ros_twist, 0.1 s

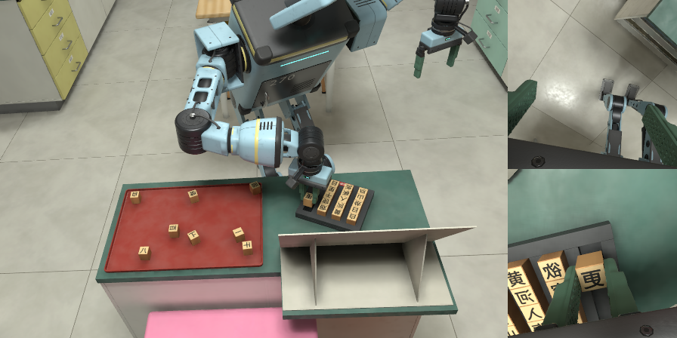R 531 -173 68, 0 -1 -100, -76 -65 1, 25. L 413 312 282, 0 0 -100, 0 -100 0, 110. Base. Camera 1286 -592 1056, -67 23 -71, 40 91 -8

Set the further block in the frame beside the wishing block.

right_twist: {linear: {x: -0.002, y: 0.001, z: -0.011}, angular: {x: 0.00, y: 0.00, z: 0.00}}
right_gripper: {position: 0.000}
left_twist: {linear: {x: 0.000, y: 0.000, z: 0.000}, angular: {x: 0.00, y: 0.00, z: 0.00}}
left_gripper: {position: 0.110}
cmd_vel: {linear: {x: 0.000, y: 0.000}, angular: {z: 0.00}}
